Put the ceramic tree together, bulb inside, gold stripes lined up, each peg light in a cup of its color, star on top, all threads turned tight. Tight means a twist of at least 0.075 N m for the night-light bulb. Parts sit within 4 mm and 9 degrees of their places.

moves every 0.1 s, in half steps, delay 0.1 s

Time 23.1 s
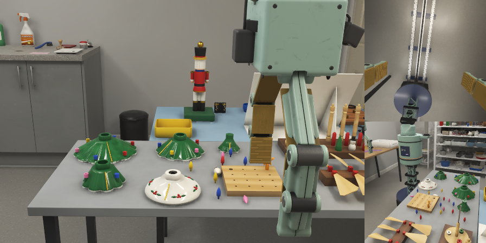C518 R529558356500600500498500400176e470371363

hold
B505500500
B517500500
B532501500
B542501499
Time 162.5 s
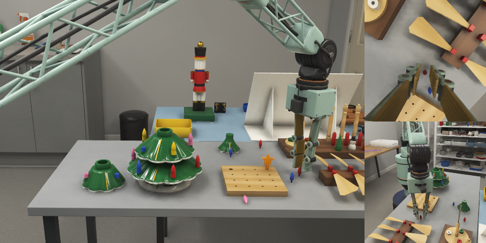C518 R596617513500600500545500411025e508478458

hold
hold
R500500500500500500475
hold
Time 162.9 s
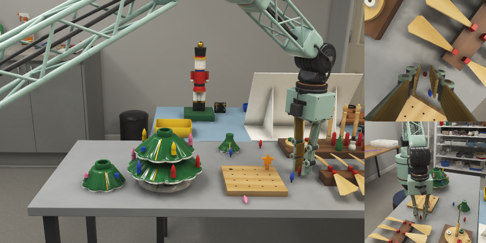C518 R596619513500600500545500411025e508478458

R500500500
hold
hold
hold
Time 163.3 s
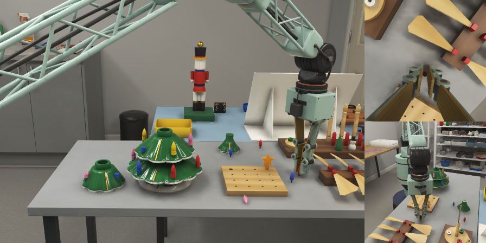C518 R596619513500600500545500411011e508479458

hold
hold
R494478500
R485454500500498500500
R460428503500494500500
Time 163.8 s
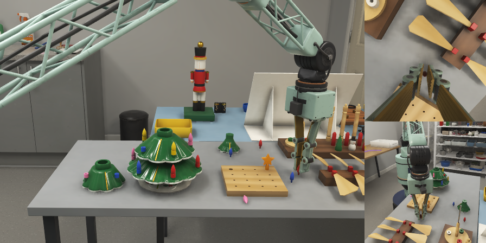C518 R595616513500600500545500411011e507477458

R435424506500492500500
R413426506499490502500
R402438508499488504500
R395450510496488505500
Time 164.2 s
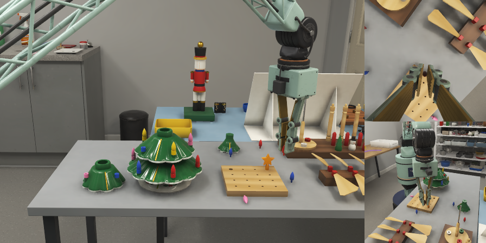C518 R580600515502600501552500414011e495459456

R393456509496488505500
R390462510498486506500
R389466509498486506500
R387470509498486506500
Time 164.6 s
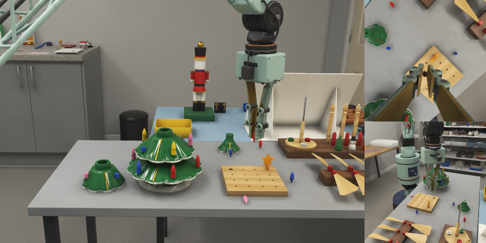C518 R556591517502600501560499420011e479443455

R386472511498486506500
R386474511498486506500
R388474511498486506500
R387472509498486506500
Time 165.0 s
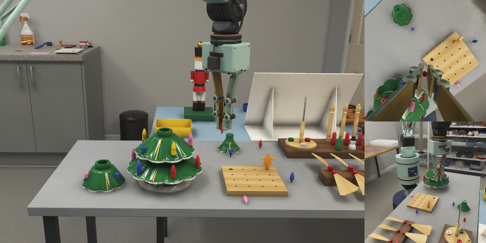C518 R531585519502600500568499427011e463430453

R389474509498488506500
R398476509499488504500
R409480507500488506500
R427482505500492506500
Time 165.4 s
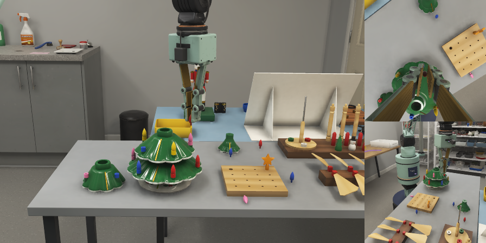C518 R507579521503600500575498434011e447421451

R446488506500494506500
R464492505499496504500
R480496503499496504500
R490498503
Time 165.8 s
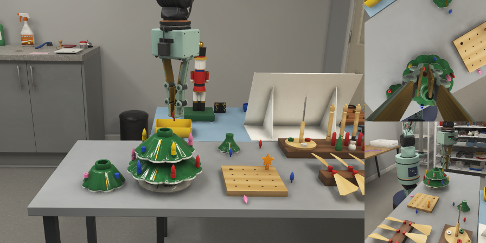C518 R496576521501600500577499437011e440417450

hold
hold
R498520499
R497540497
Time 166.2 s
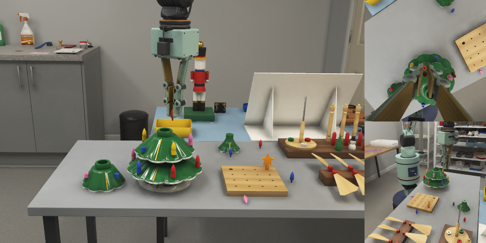C518 R496577522500600500578500437011e440417450

R499548497
R498542499
R500534500
R500522500501500498511
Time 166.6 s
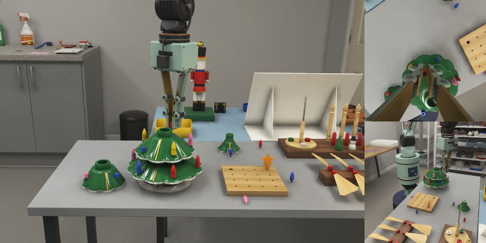C518 R495587521500600500578500437011e443420454

R500510500
hold
hold
hold
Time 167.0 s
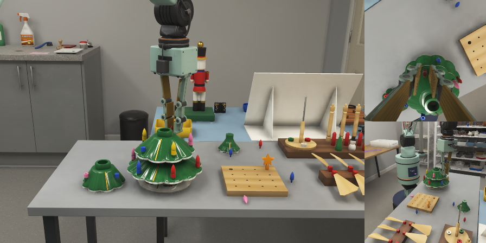C518 R495589521500600500578500437022e443421455

hold
R500476500
R508454497500504500503
R544458487500520500500
R585484480499538502500
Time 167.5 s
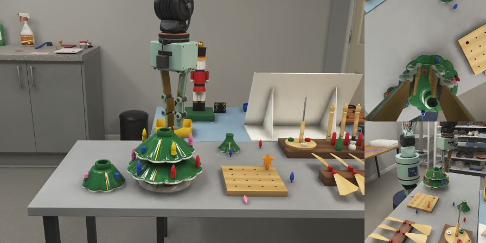C518 R496583521501600500577500436022e442419453

R608512476499546502500
R614526474500548500500
R614534474501550498500
R615536475499550497500
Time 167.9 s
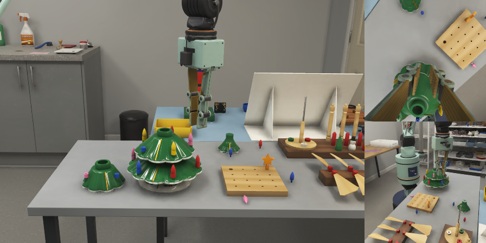C518 R517584516499600500553500415025e454424451

R614536472499550497500
R614536472500550496500
R614534472500550494500
R615536475500550496500
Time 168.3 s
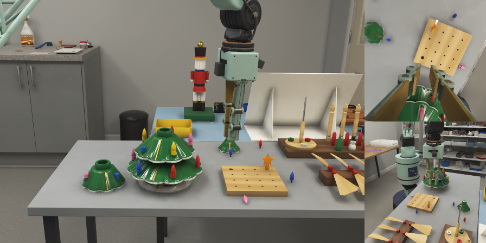C518 R542591511498600500517500401025e471435451

R616538473500548496500
R612536474500548496500
R605534475500546494500
R593530477500540494500
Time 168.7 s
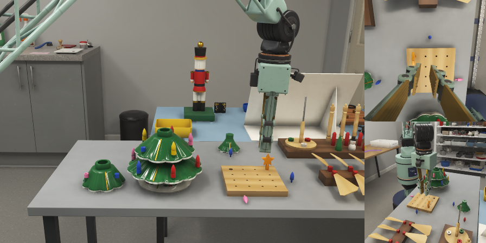C518 R567598505498600500480499402025e488448451

R576524483500532494500
R559520487500526496500
R540514492500516496500
R524510494500510496500
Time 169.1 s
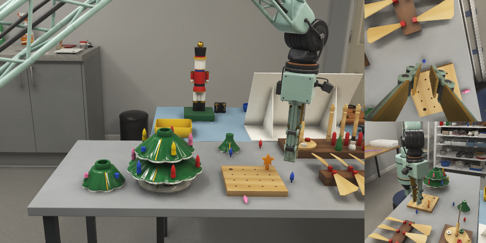C518 R584603501498600500455499411025e498458449

R510504496
hold
hold
R500500500501500498500
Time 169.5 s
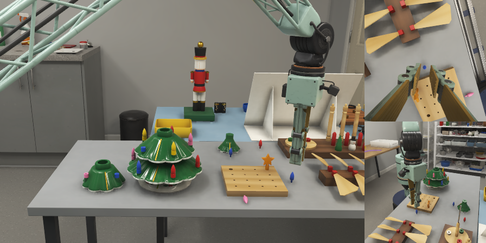C518 R587604501499600500451499413025e500460449

R500500500
R500502500
R500518500
R500536500
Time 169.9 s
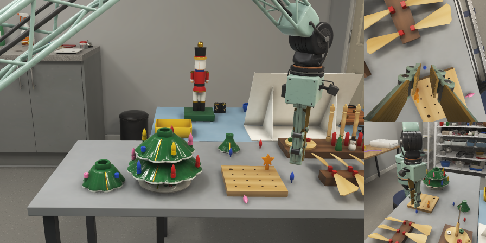C518 R587604501500600500451500413025e500459449

R500550500
R499556502
R499548502
R502532501
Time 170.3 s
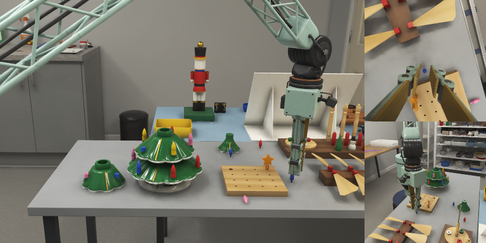C518 R587615501500600500451499413025e503465451

R501514498
hold
hold
R500498500500500500475
